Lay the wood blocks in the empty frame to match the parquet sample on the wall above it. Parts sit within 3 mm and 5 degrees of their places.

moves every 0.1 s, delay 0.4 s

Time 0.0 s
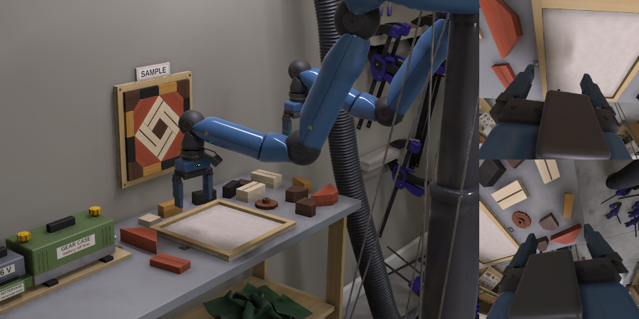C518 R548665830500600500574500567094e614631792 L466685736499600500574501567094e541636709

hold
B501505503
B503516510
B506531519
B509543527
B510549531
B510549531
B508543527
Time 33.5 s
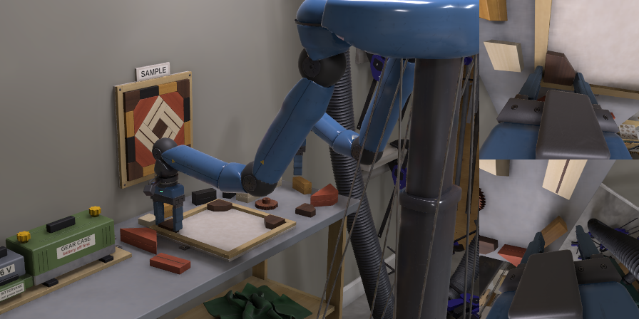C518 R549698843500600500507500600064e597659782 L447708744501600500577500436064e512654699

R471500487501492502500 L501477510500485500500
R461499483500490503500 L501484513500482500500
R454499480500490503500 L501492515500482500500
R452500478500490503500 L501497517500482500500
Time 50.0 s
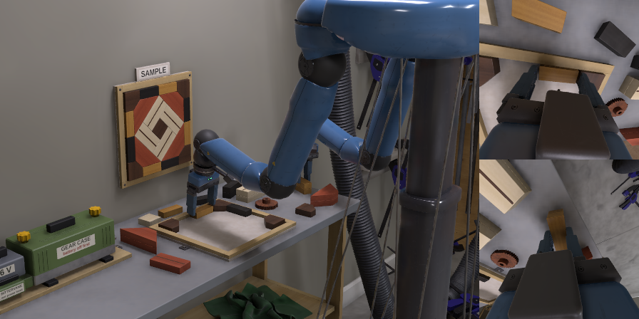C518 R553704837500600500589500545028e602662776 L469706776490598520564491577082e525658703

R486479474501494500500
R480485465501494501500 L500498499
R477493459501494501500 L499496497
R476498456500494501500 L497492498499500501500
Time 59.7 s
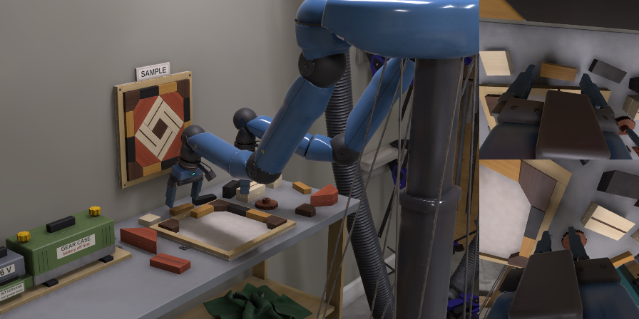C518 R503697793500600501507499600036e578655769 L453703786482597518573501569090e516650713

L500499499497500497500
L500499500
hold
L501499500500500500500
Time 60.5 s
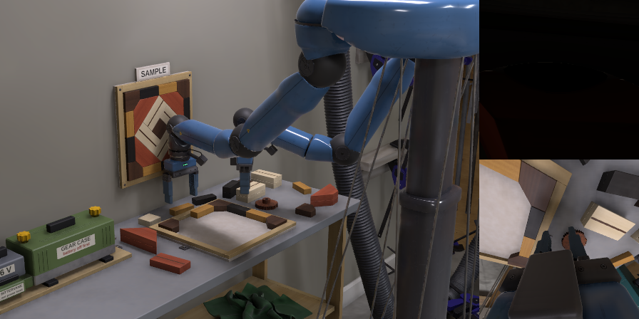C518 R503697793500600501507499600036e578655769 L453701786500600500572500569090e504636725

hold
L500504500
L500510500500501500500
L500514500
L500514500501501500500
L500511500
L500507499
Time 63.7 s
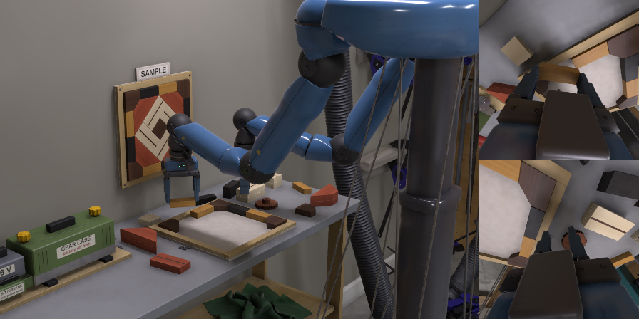C518 R503697793500600501507499600036e578655769 L456695764500600500599500515076e511650710

L503500475500519500500
L503500474500519500500
L503500474500518500500
L503502475500518500500
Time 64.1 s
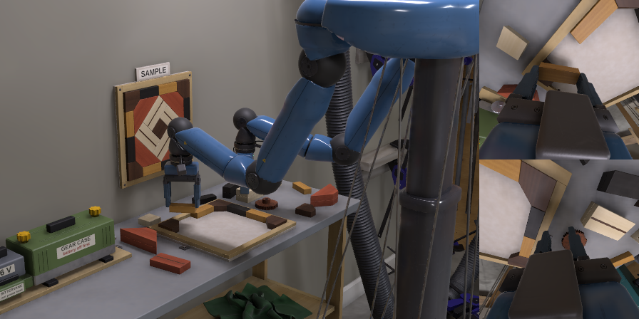C518 R503697793500600501507499600036e578655769 L457695754500600500599500490076e515654703

L503504476500518500500
L503507480500517500500
L502509486500515500500
L501508492500511500500
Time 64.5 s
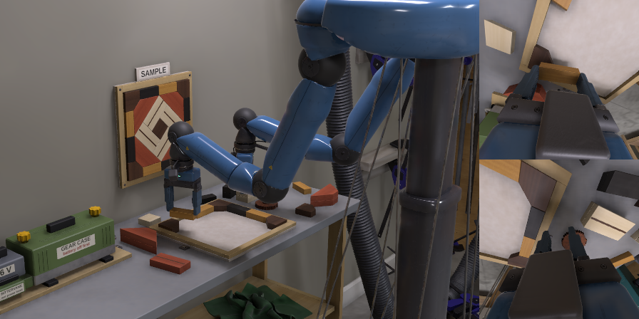C518 R503697793500600501507499600036e578655769 L458695741500600500591500459076e519658696

L500505496500506500500
L500503498
hold
hold
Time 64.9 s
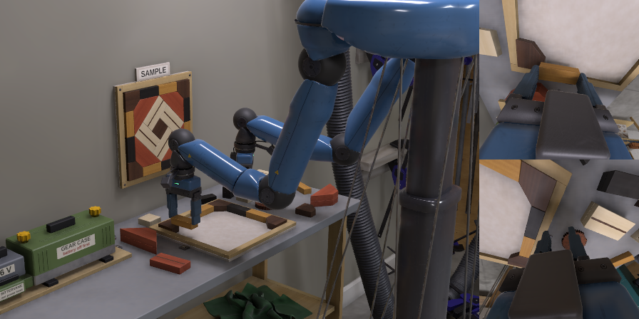C518 R503697793500600501507499600036e578655769 L459699733500600500579500438076e523660691

hold
hold
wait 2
L501500500
L502501500
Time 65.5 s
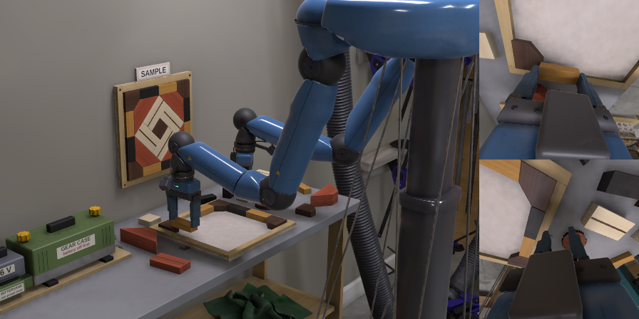C518 R503697793500600501507499600036e578655769 L459700733500600500577500436076e524661690

L503502500
L503502500
L502503500
L500506499501499501500
L500509499502499502500
L500510499502500503500
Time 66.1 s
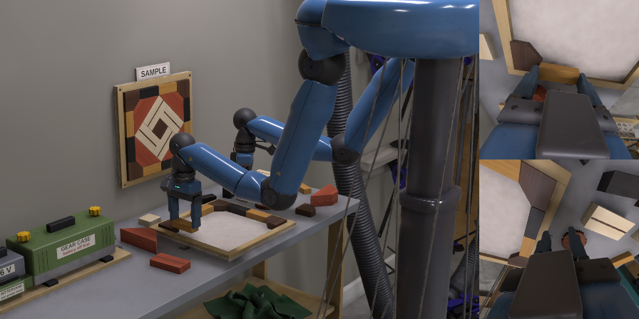C518 R503697793500600501507499600036e578655769 L460701733500600500577500436076e524661690

L500508498502500503500
L500506498502500502510
L500503499501500501506
hold
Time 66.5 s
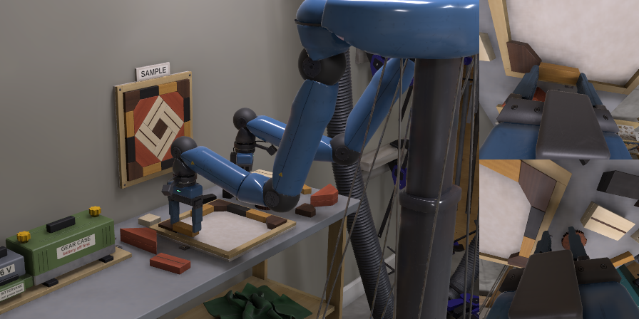C518 R503697793500600501507499600036e578655769 L460704732498600502577503436076e526661689

hold
hold
hold
R500500500500499501507 L500500500
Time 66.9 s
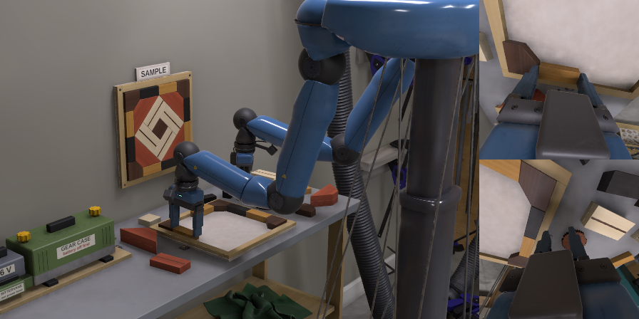C518 R503697793500600501507499600036e578655769 L460706732496600504577506436085e528662687

R499500501499498502500 L498500502
R496499502499497503500 L496500503
R487499506500493506500 L497500503
R478500510500488508500
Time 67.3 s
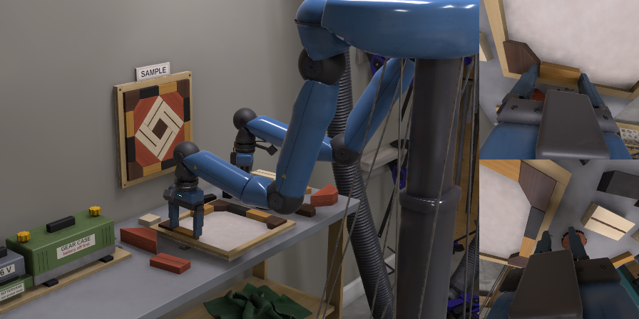C518 R503697793500600501507499600036e578655769 L460706732496600504577506436082e528662687

R471500513499485509500 L500499499
R467499515499484510500 L502496498
R465499517499484510500 L504491498499500499500
R465499516498484509500 L507486498498500498500
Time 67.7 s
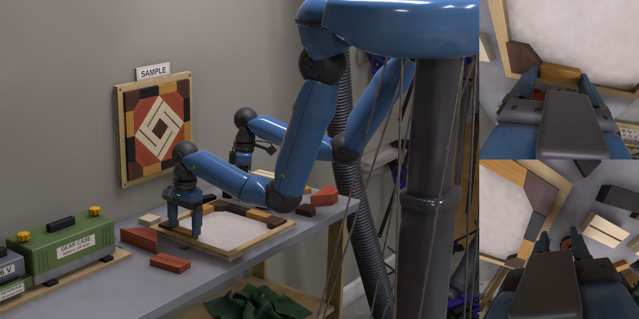C518 R499697794493600500498500600043e578655770 L459706733496600504577506436083e527662688

R467500515498484508500 L519483496497499497500
R469502515498484506500 L532482494497499497500
R475505512499485503500 L544489492499499499500
R482507509500487502500 L551496491500498500500
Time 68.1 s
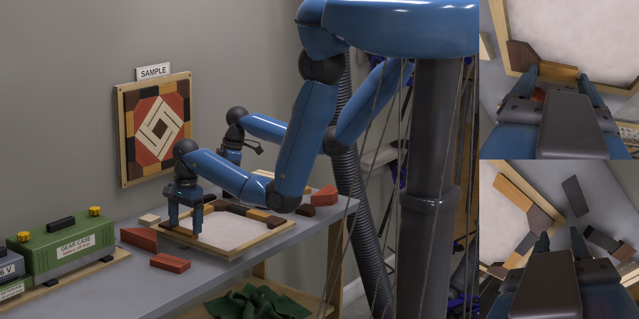C518 R485697801480598494474501597043e571651775 L460703732497600503577505436082e527662688

R490507504500492501500 L554499491501498500500
R495504502500496500500 L551500491501498500500
R498502501501498500500 L542501493
R500500500 L532501495500499500500
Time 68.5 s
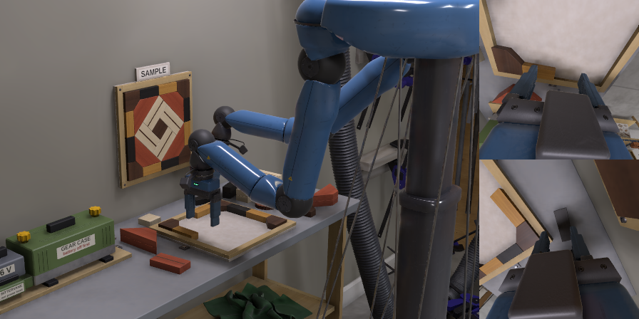C518 R472699807476596486452501588043e561641782 L476698729499600500578501438082e534664685

L519500497
L509500499500499499500
hold
L501500500
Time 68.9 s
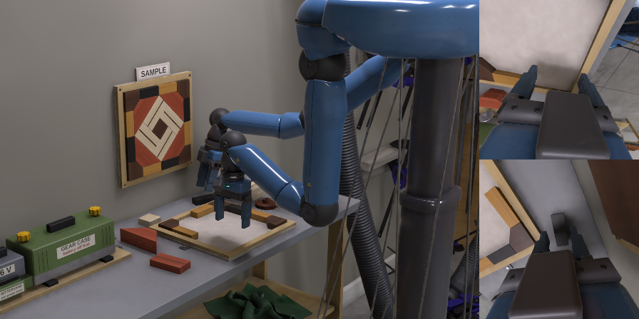C518 R470701808477596485447500585043e556636784 L496697726498600501580502440082e549665674

hold
hold
R500504500
R500510500
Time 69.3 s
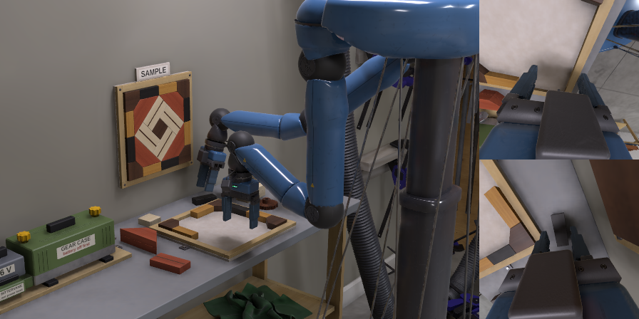C518 R470701808477596485447500585043e557636784 L499697726498600501580502441082e552665670

R500514500
R501515500500501500500
R501512500
R500507500
R500503500
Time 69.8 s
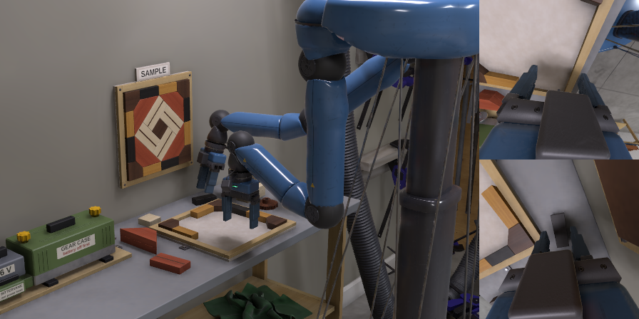C518 R470703808477596485447500585043e556636784 L499697726499600501580502441082e552665670

hold
hold
R500499500500500500460
R500499500500500500460
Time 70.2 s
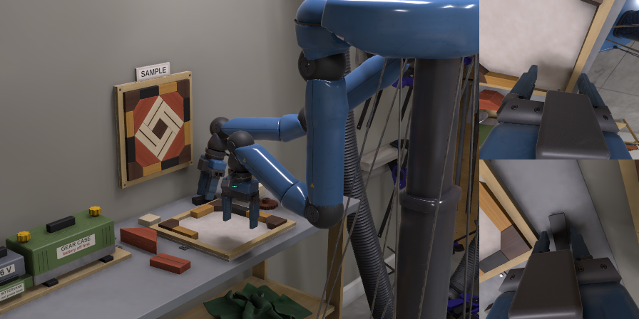C518 R470708808477596485448500585043e555635784 L499697726499600501580502441082e552665670

R500500500500500500460
hold
hold
R500499499500500500466
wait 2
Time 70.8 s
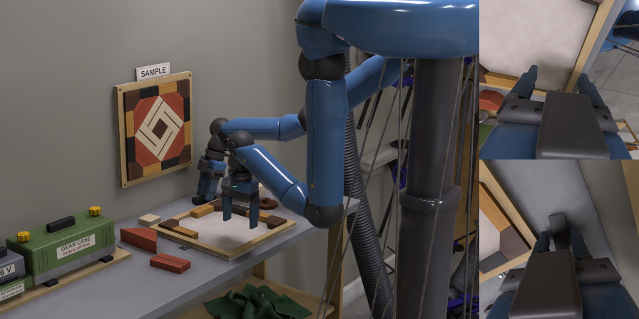C518 R470709808476596485448500585043e555635785 L499697726499600501580502441082e552665670

R500498500
R500492499500499500500
R500485495500498500500
R498477483500496500500
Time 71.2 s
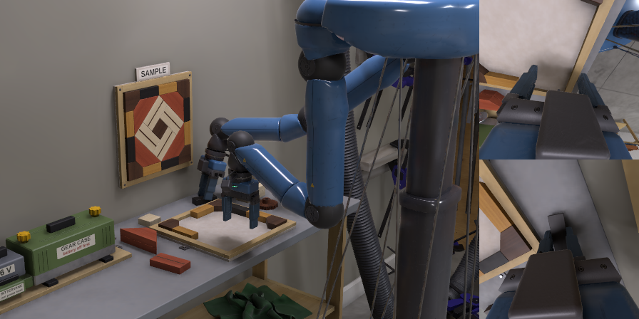C518 R470709808477596485448500585028e555635784 L499697726499600501580502441082e552665670

R496473470500494500500
R492475459500492500500
R490482452500492500500 L500500499
R487491451500492500500
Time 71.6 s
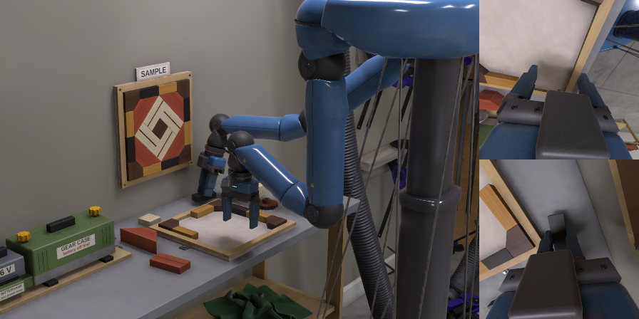C518 R470704806477596485446500584028e556636784 L499697726499600501580502441082e552665670

R485498452499491500500
R483501453499492500500
R484504456500492500500
R487507464500492500500
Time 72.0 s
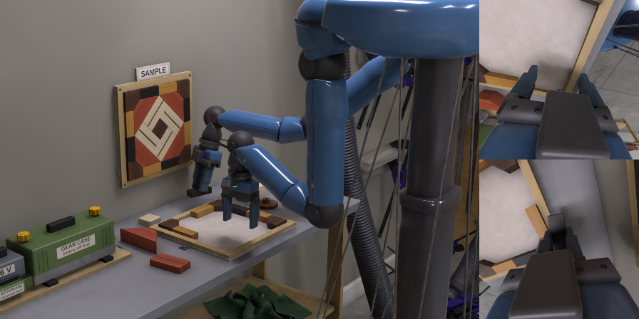C518 R466695787478596483437499577028e556639776 L499697725499600501580502441082e552665670

R490510473500493500500
R494508484500496500500
R497504493500498501500
R499502498
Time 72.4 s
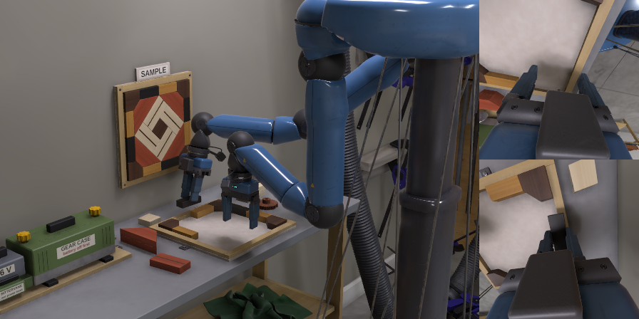C518 R459696767481596480427500568028e550635768 L499697726499600501580502441082e552665670

hold
hold
hold
hold
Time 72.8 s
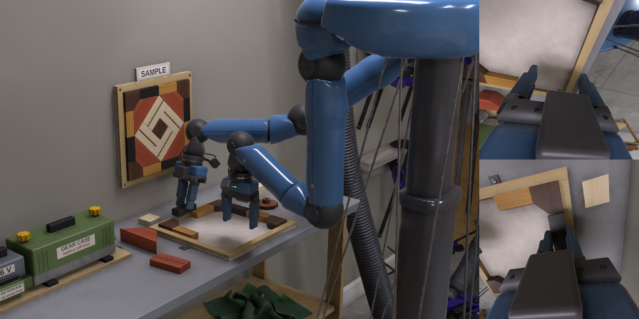C518 R457699761482596479423500564028e546631765 L499697725499600501580502441082e552665670

hold
hold
R501502500
R502504500500499499500
R502506500
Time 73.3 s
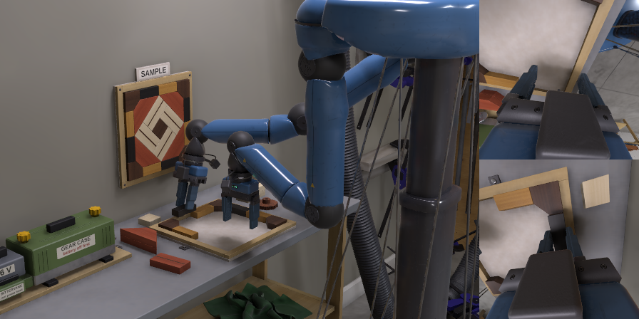C518 R457699761482596479423500564028e546631765 L499697725499600501580502441082e552665670

R501507500
R501510500
R500510500
R500509501
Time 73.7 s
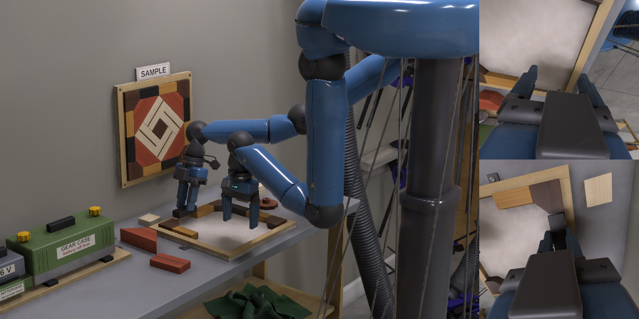C518 R457701761483596479423500564028e546630765 L499697726499600501580502441082e552665670

R499506501
R499503501
R499501501
hold
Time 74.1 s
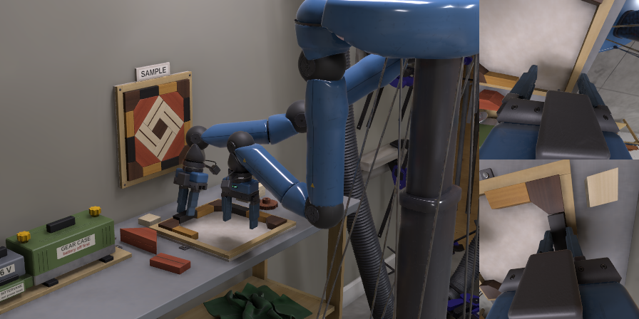C518 R458705761483596479423500563028e545629765 L499697725499600501580502441082e552665670

hold
R500500500500500500510
R500500500500500500508
hold
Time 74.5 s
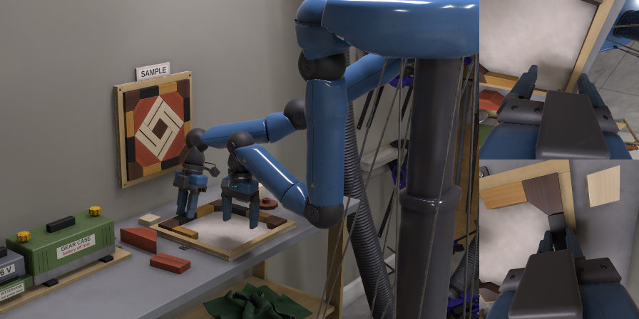C518 R457707761483596479423500563028e543627765 L499697725499600501580502441082e552665670

hold
R500498500
R501493501500502500500
R503487503500504500500
R510483508500509500500
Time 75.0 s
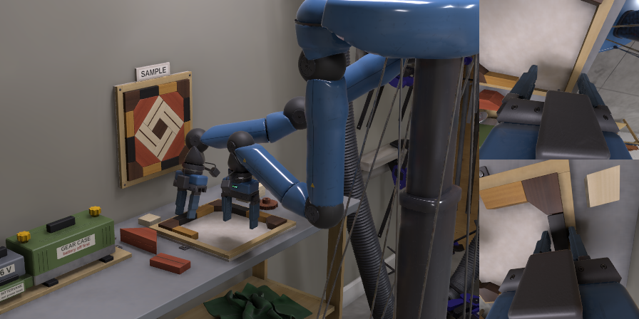C518 R457707762483596479423501564038e543626765 L499697725499600501580502441082e552665670

R518481514500514500506
R526487520500517500500
R530494524500518500500
R532499525500518500500
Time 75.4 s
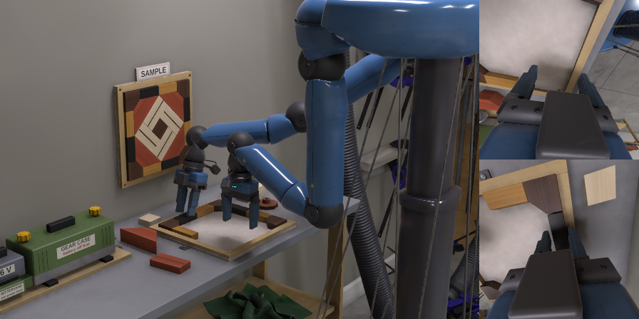C518 R458704762482596479425500566036e546630765 L499697725499600501580502441082e552665670

R532500526500518500500
R532501525500519500500
R532501525500519500500
R532500526500518499500
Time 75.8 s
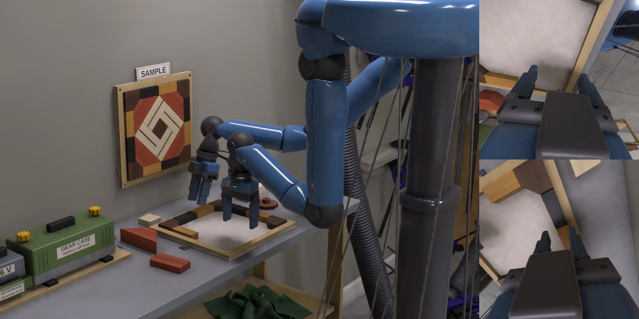C518 R468698770478596484442500582042e560644766 L499697725499600501580502441082e552665670

R532500525500518499500 L500500500500500500488
R532501525500518499500 L501500501
R533501525500518499500 L503499504
R533500526500518499500 L512499513
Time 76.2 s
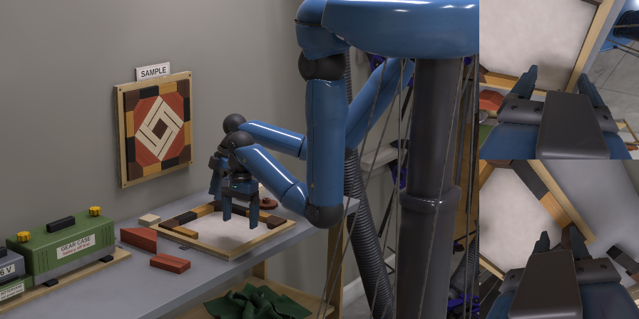C518 R482698782473596491468500595042e574654768 L499697726499600501580502441082e552665670

R533500526500518498500 L522500522
R533500525500518498500 L531500531
R533500525500518499500 L536500538
R533500525500518499500 L538500540
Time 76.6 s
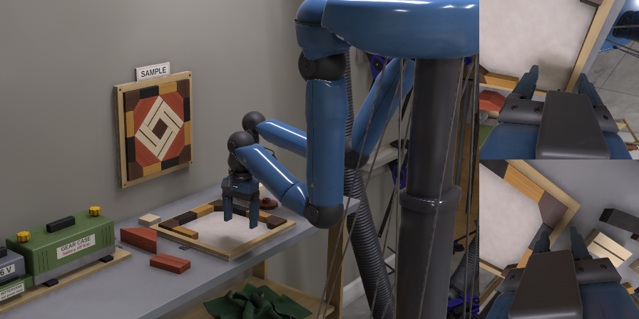C518 R496698793473596498495500600042e586659768 L500697726499600501580502441071e551665670

R533500525500518498500 L538499540501500499500
R533500525500518498500 L538499540
R533500525500518498500 L538500540500500499500
R533501525499518499500 L539500541
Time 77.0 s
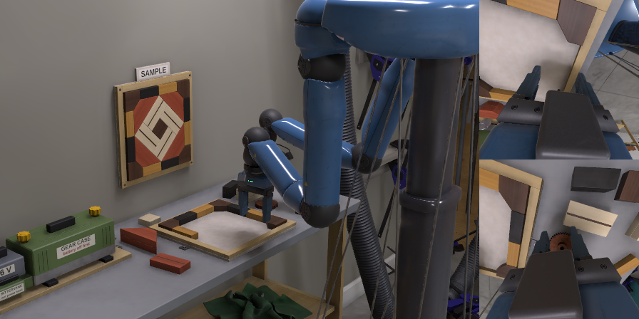C518 R511698804475597505523501597042e595662768 L512697739498600501580502441070e549665673

R533500525499519499500 L538499540499500499500
R534500525500519498500 L537500539
R533500525500518499500 L536502538499500499500
R532501524500518499500 L530506531
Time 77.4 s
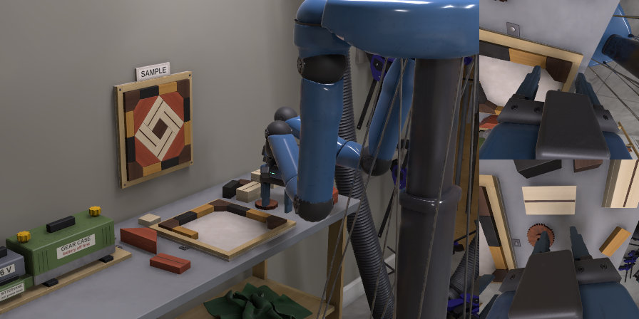C518 R523698814479597510546500589042e601663767 L527697755499600502580502441070e546665683

R531501523500518499500 L522509524
R526503519499517499500 L513508514
R520506514499515499500 L506504507
R512506508500510499500 L502502502
